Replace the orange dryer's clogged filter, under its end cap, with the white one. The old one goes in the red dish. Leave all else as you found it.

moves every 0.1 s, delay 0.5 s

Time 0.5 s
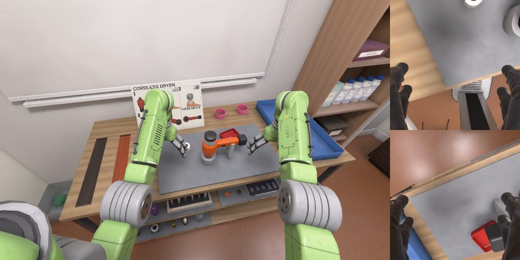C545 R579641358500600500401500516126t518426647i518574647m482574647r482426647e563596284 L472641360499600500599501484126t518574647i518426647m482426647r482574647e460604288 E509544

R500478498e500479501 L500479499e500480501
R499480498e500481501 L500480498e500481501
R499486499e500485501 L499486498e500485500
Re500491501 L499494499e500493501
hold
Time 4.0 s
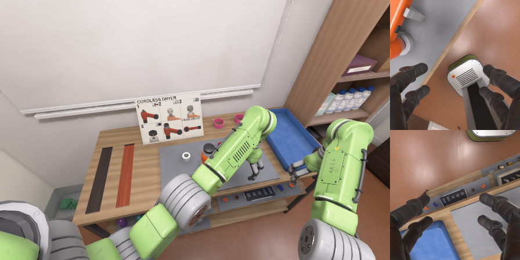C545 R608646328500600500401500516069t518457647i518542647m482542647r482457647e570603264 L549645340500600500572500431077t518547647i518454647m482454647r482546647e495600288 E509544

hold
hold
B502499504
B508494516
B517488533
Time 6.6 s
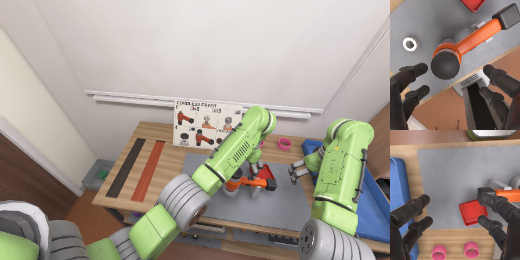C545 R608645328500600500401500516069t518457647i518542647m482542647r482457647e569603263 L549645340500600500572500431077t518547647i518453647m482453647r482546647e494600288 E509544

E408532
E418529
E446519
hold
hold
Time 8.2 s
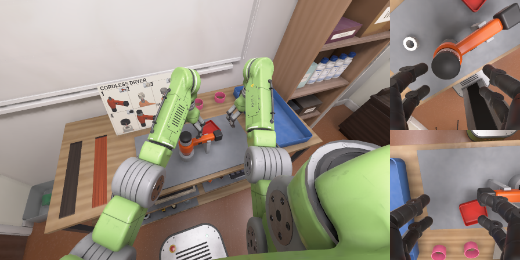C554 R553642367500600500405500470069t518457647i518542647m482542647r482457647e547600292 L494642352500600500596500471077t518547647i518454647m482454647r482546647e468597281 E483553

L499512498t500498500i500502500m500502500r500498500
L499507498t500501501
L499505498t500504501i500494502m500494502r500506502
Li500497501m500497501r500503501
Li500499500m500499500r500501500
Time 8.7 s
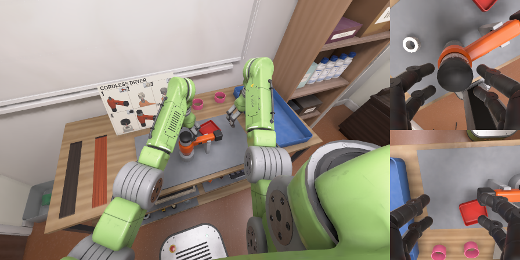C554 R553642367500600500405500470069t518457647i518542647m482542647r482457647e547600292 L490652353500600500597500474057t518537647i518464646m482464646r482536646e467603280 E483553

L499499499
hold
Lt500497500i500503500m500503500r500497500
L500499498500499500500t500495500i500505500m500505500r500495500
L500499498500497500500t500495500i500505500m500505500r500495500
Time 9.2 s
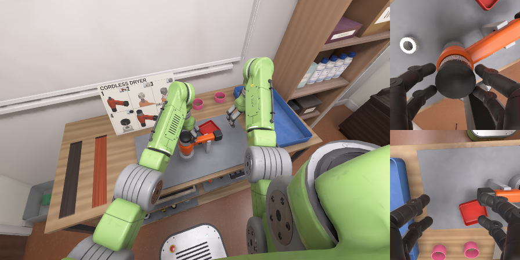C554 R553642367500600500405500470069t518457647i518542647m482542647r482457647e547600292 L490656353500600500597500474054t518535647i518465647m482465647r482535647e466605280 E483553

L499500499500496500500t500494500i500505500m500505500r500495500
L499500499500494500500t500499500i500501500m500505500r500495500
L499499499500489500500t500498499i500502499m500502499r500498499
L499500498500482500500t500488497i500517496m500516496r500484496
L499500498500467500500t500477492i500531489m500530489r500470489
L499499499500454500500t500470489i500539483m500539483r500461483
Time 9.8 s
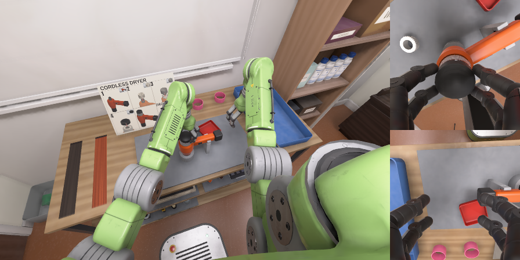C554 R553642367500600500405500470069t518457647i518542647m482542647r482457647e547600292 L490656353500600500597500477046t518531647i518469647m482469647r482531647e466605280 E483553

L499499499500448500500
L499498499500446500500
L499498498500446500500t499473490
L499499498500446500500r500464484
L499498499500447500500
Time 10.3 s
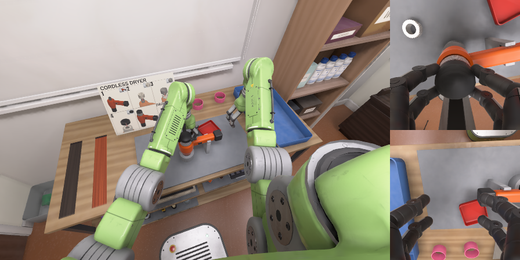C554 R553642367500600500405500470069t518457647i518542647m482542647r482457647e547600292 L490656353500600500598500518041t519529646i518472646m482472646r482527646e467607280 E483553

L499498499499447500500
L499499499500446499500
L499498498500446500500
L499499498499446500500
L500499499500446500500
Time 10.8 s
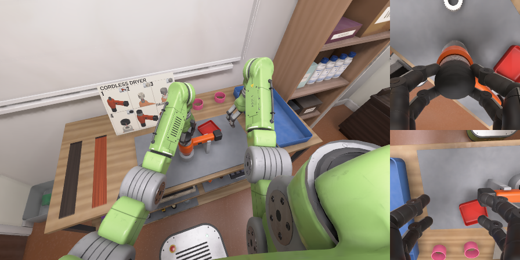C554 R553642367500600500405500470069t518457647i518542647m482542647r482457647e547600292 L490656353500600500546500589040t520528646i518472646m482473646r482527646e467612281 E483553

L499498498500447500500e500503503
L499499498499447499500e499499502
L499499499500446499500
L500498498500446499500
L500498498500446499500
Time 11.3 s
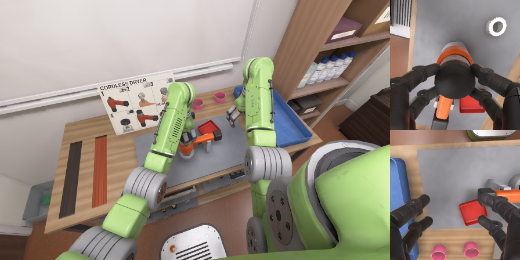C554 R553642367500600500405500470069t518457647i518542647m482542647r482457647e547600292 L490656353500600500440500580040t520528646i518472646m482473646r482527646e467616283 E483553

L499499499499446499500
L499499499499447499500
L500499498500447500500
L500499498500446500500
L500499498500446499500
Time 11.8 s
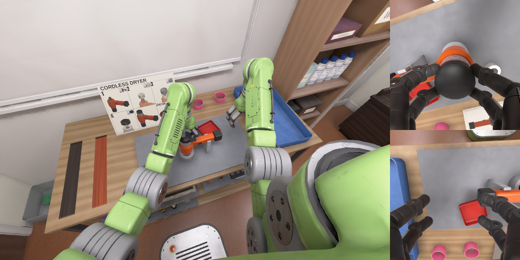C554 R553642367500600500405500470069t518457647i518542647m482542647r482457647e547600292 L490656353500600500400500490040t520528646i518472646m482473646r482527646e468618283 E483553

L500499498500447499500
L500499498500450500500
L500499498500469500500
L500499498501489500500
Li501538484m501537484r501464484
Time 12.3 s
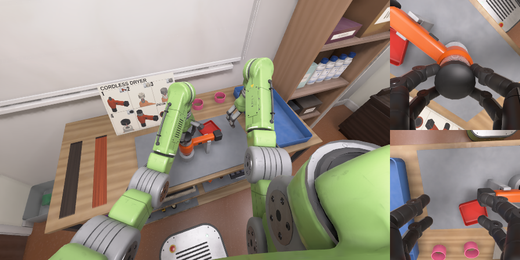C554 R553642367500600500405500470069t518457647i518542647m482542647r482457647e547600292 L490656353500600500456499410040t520528646i518472646m482473646r482527646e468621285 E483553

Li501538484m501537484r501464484e499486497
Li501538484m501537484r501464484
Li501538484m501537484r501464484
Lt499480493i501529489m501529489r501472489
L500499499500502499500t500493499i500511498m500510498r500490498
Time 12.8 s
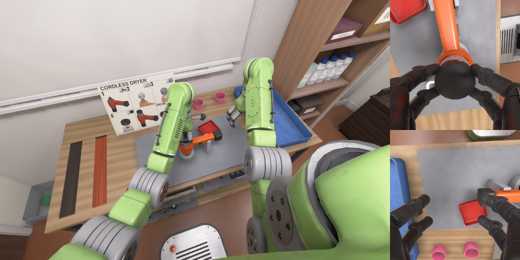C554 R553642367500600500405500470069t518457647i518542647m482542647r482457647e547600292 L490656353500600500514500401040t520528646i518472646m482473646r482527646e468621285 E483553

L500499499500503499500t500501500i500499500m500499500r500501500
L500499498500504500500t500501500i500499500m500499500
L500499498500505500500t500501500i500499500m500499500r500501500
L500499498501508500500t500501500i500499500m500499500r500501500
L500500498501515500500t500504500i500496500m500496500r500504500
L499500498500531500500t499504500m500495500r500504500
L499499498500547500500i500497500r500504500
L498498499501553500500t499501500m500498500r500502500
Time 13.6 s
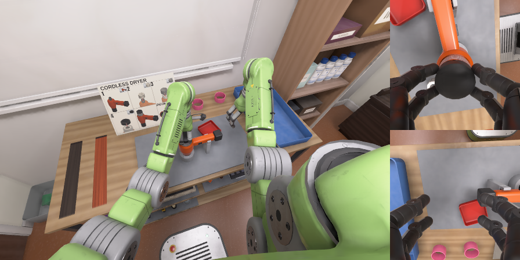C554 R553642367500600500405500470069t518457647i518542647m482542647r482457647e547600293 L490656353500600500511500401045t520530647i518469646m482470646r482530646e468621285 E483553

L499499499501554500500
L499499499500554500500
L499499498500554500500
L499499498500554500500
L499500498500554500500
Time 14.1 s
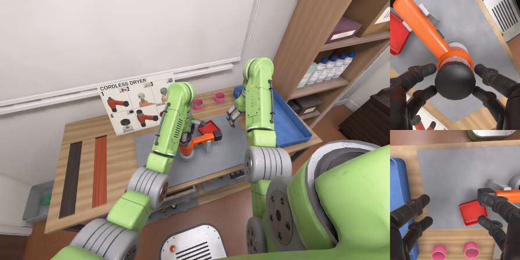C554 R553642367500600500405500470069t518457647i518542647m482542647r482457647e547600292 L490656353500600500465500406052t519534647i518466646m482466646r482534646e468620284 E483553

L500499499501555500500
L499499498501554500500
L499499498501554500500
L499499498500554500500
L500499499500554500500
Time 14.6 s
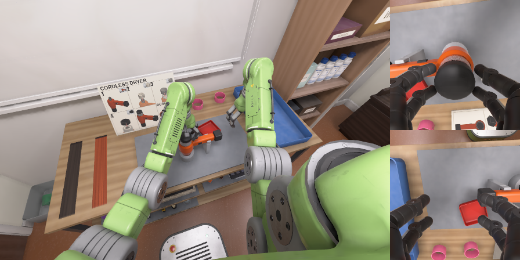C554 R553642367500600500405500470069t518457647i518542647m482542647r482457647e547600292 L490656353500600500400500492053t519534647i518466646m482465646r482535646e467617283 E483553

L499499499501554500500
L499499498501554500500
L499499498500554500500
L500499499500554500500
L499499499501554500500
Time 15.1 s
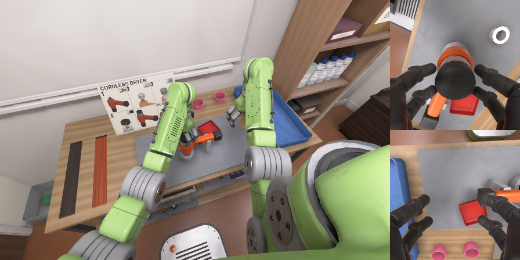C554 R553642367500600500405500470069t518457647i518542647m482542647r482457647e547600292 L490656353500600500442500582053t519534647i518466646m482465646r482535646e467613282 E483553

L499499498501554500500
L499499498500554500500
L499499499500554500500
L500499499501554499500
L499499498501554499500
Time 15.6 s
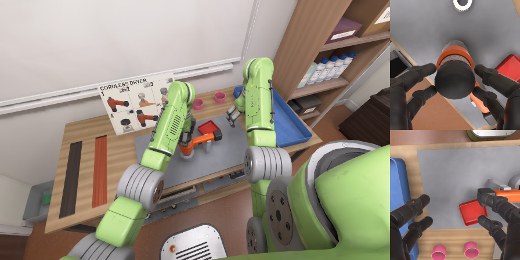C554 R553642367500600500405500470069t518457647i518542647m482542647r482457647e547600292 L490656353500600500540500592053t519534647i518466646m482465646r482535646e467608281 E483553

L499499498501550500500
Re500501501 L499499499500531500500e500489501
L500500499500511500500
L499499499
hold
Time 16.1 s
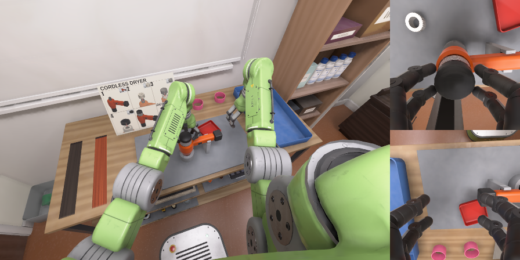C554 R553642367500600500405500470069t518457647i518542647m482542647r482457647e547600292 L490656353500600500597500522053t519534647i518466646m482465646r482535646e466603280 E483553

Lt500497500i500503500m500503500r500498500
L499499498500499500500t500495500i500505500m500505500r500495500
L499499498500497500500t500495500
L499500498500494500500t500496500i500504500m500505500r500495500
L499500498500489500500t500494499i500508499m500507499r500493499
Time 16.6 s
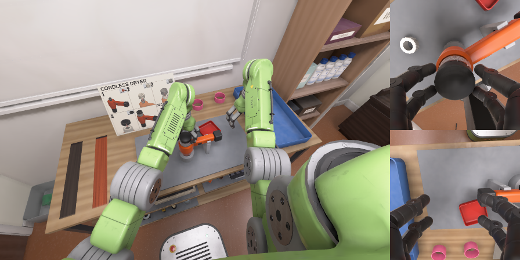C554 R553643367500600500405500470069t518457647i518542647m482542647r482457647e547601292 L490657353500600500597500474053t519534647i518466646m482465646r482535646e466601280 E483553

L499499499500472500500t500484496i500522494m500521494r500479494
L499499499500454500500t500476491i500533487m500533487r500468487
L500499499500447500500t500481493i500527490m500526491r500474491
L500499499500445500500t499487496i500520494m500519495r500481495
L499498498500445500500t499491497i500515496m500514496r500486496
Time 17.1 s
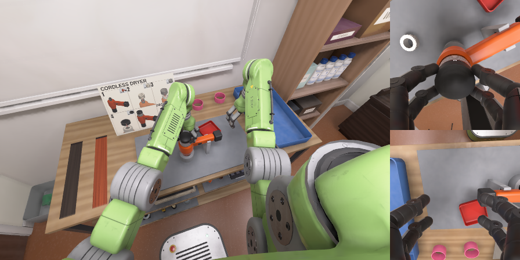C554 R553643367500600500405500470069t518457647i518542647m482542647r482457647e547601292 L490657353500600500598500479044t519530647i518470646m482470646r482530646e466601280 E483553

L499498498500445500500t499493498i500512497m500511497r500489497
L500499499500445499500i500511498m500510498r500490498
L499499499500445500500i500512497m500511497r500488497
L499499499500446500500t500490497i500514496m500513496r500486496
L499499499500446500500i500515496m500514496
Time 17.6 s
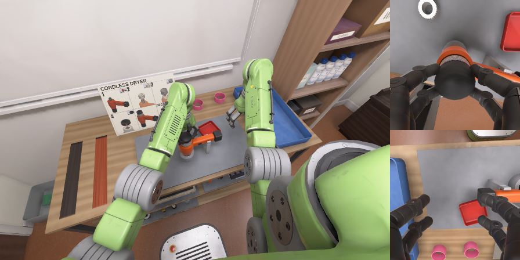C554 R553643367500600500405500470069t518457647i518542647m482542647r482457647e547601292 L490657353500600500577500564039t519527646i518472646m482472646r482528646e467605280 E483553

L499498498500445500500
L500498499500445500500r500485497
L500499499500445500500t500490497m500515496r500485496
L499499498500445499500
L499499498500445499500
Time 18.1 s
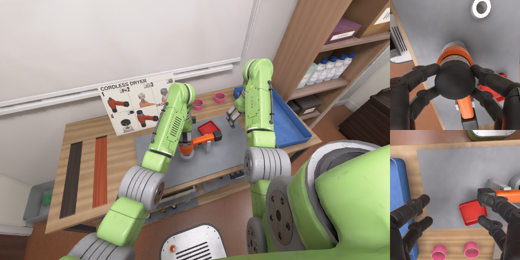C554 R553643367500600500405500470069t518457647i518542647m482542647r482457647e547601292 L490657353500600500483500599040t519528646i518472646m482472646r482528646e467610281 E483553

L499499499499445500500
L500498499499446500500
L499499498500445500500
L499499498500445499500
L499498498500445499500
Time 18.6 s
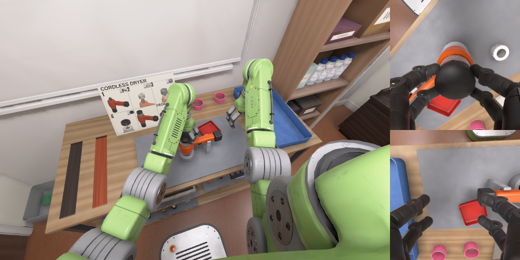C554 R553643367500600500405500470069t518457647i518542647m482542647r482457647e547601292 L490657353500600501411500545040t519528646i518472646m482472646r482528646e467615282 E483553

L499498499499445500500
L500499499499445500500t499490498i500516496
L500498498500445500500
L499498498500449500500
L499499499500469500500
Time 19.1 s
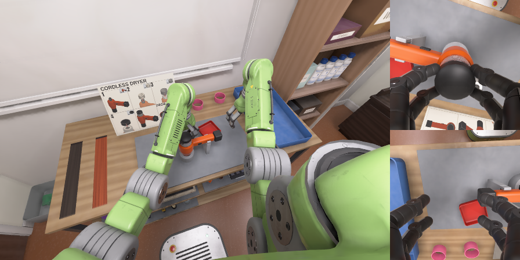C554 R553643367500600500405500470069t518457647i518542647m482542647r482457647e547601292 L490657353500600500423500437040t519528646i518472646m482472646r482528646e467619283 E483553

L499499498500489500500t500491498i500514496m500513497r500487497
Lt500492498i500513497m500512497r500488498
Li500512497m500511497r500489498
Lt500494499i500509498m500508498r500492498
L499499499500502499500t500498499i500503499m500503499r500497499
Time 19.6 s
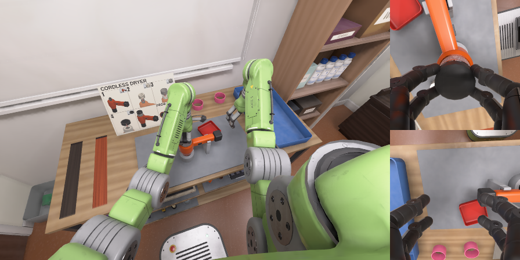C554 R553643367500600500405500470069t518457647i518542647m482542647r482457647e547601292 L490656353500600500504500400040t519528646i518472646m482472646r482528646e468621285 E483553

L499499499500503499500t500501500i500499500m500499500r500500499
L499499498501503500500t500501500i500499500m500499500r500501500
L500499498501503500500t500502500i500498500m500498500r500501500
L500499498500508500500t500502500i500498500m500498500r500502500
L499499498500515500500t500504500i500496500m500496500r500504500
L499499498500531500500i500497500m500496500
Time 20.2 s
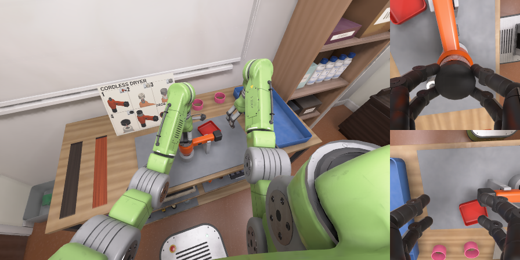C554 R553643367500600500405500470069t518457647i518542647m482542647r482457647e547601292 L490656353500600500512500401041t519529646i518471646m482472646r482529646e468621285 E483553

L499499498500546500500r500502500
L499499499501553500500
L499499498501554500500
L499499498500554500500i500499500
L500499498500554500500r500500501
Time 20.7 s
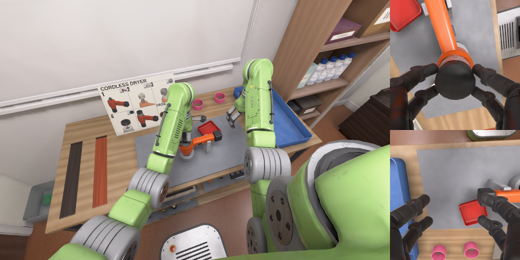C554 R553643367500600500405500470069t518457647i518542647m482542647r482457647e547601292 L490656353500600500498500400048t519532646i518468646m482469646r482532646e468621284 E483553

L499499499500554500500m500500501
L499499499500554500500
L499499499501555500500
L499499498501554500500
L499499498500554500500
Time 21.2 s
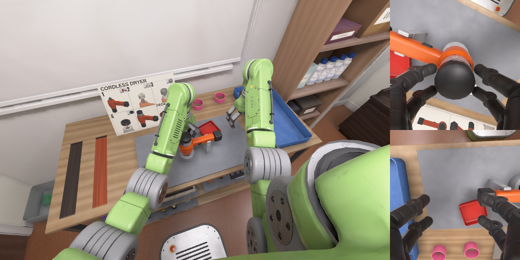C554 R553643367500600500405500470069t518457647i518542647m482542647r482457647e547601292 L490656353500600500417500444052t519534646i518466646m482466646r482534646e467619283 E483553

L500499498500554500500
L499499498501554500500
L499499499501554500500
L499499499500554500500
L500500498500554500500
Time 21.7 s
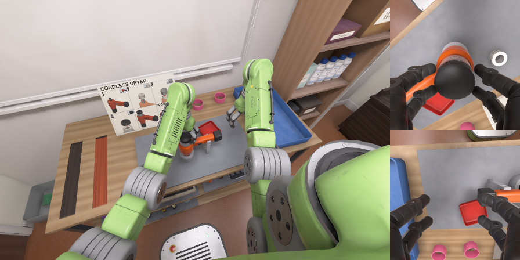C554 R553643367500600500405500470069t518457647i518542647m482542647r482457647e547601292 L490656353500600500406500533052t519534646i518466646m482466647r482534647e467615282 E483553

L500499498501554499500
L499499498501554500500
L499499499501554500500
L499499499500554500500
L499499498500554500500
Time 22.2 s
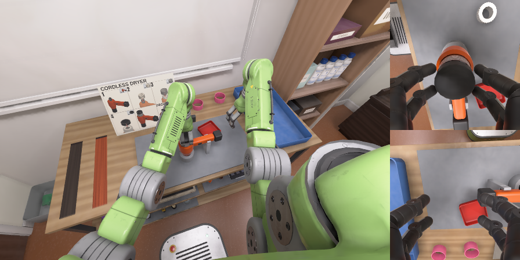C554 R553643367500600500405500470069t518457647i518542647m482542647r482457647e547601292 L490656353500600500490500599052t519534646i518466646m482466647r482534647e467611282 E483553

L499499498501555500500
L499499499501554500500
L499499499500550500500
Re500501501 L500499498500532500500e500489500
hold
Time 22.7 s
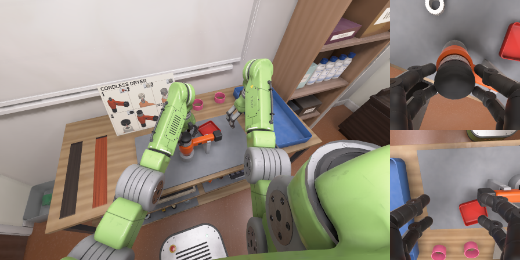C554 R553643367500600500405500470069t518457647i518542647m482542647r482457647e547601292 L490656353500600500580500560052t519534646i518466646m482466647r482534647e467606281 E483553

hold
hold
L499499499500499499500t499497500i500502500m500503500r500497500
L499499499500497499500t499495500i500505500m500505500r500495500
L499499499500494500500m500506500r500495500
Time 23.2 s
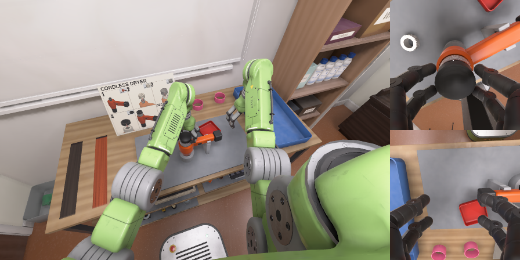C554 R553644367500600500405500470069t518457647i518542647m482542647r482457647e547602292 L490657353500600500597500476052t519534646i518466646m482466647r482534647e466602280 E483553

L499499498500489500500t500496500i500505500r500496500
L499499498500472500500t500494499i500509499m500510498r500490498
L499499499500454500500t500485496i500521494m500523493r500478493
L499499499500446500500t500479493i500528490m500531488r500470489
L499499498500445500500t500483495i500523493m500525492r500476492
